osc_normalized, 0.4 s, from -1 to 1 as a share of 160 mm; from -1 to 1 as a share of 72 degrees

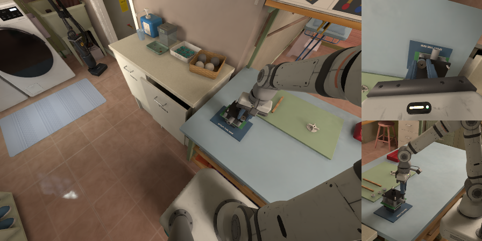R 404 214 134, 0 0 -100, -29 96 0, 24. Base. Camera -26 198 626, 38 37 -85, 69 -72 0

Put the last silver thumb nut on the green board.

[-0.002, -0.003, -0.005, 0.001, -0.001, -0.455, 0.29, 0.000, 0.000, 0.000]
